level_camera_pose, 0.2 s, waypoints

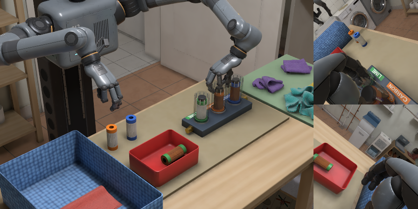R -162 912 1441, 0 100 0, 65 0 -76, 49, tips 17 14 123, 26 79 125, 6 80 125, -13 40 67. L 230 1007 1696, 0 100 1, 89 -1 45, 50, tips 16 -13 124, 26 -79 125, 6 -80 124, -13 -40 62. Base. Camera 1990, 0 54 84, 100 1 0
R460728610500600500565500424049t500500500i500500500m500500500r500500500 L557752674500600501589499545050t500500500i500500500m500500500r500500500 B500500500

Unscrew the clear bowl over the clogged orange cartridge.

L558752674500600501559499581035t501479497i499513498m500512497r500500498
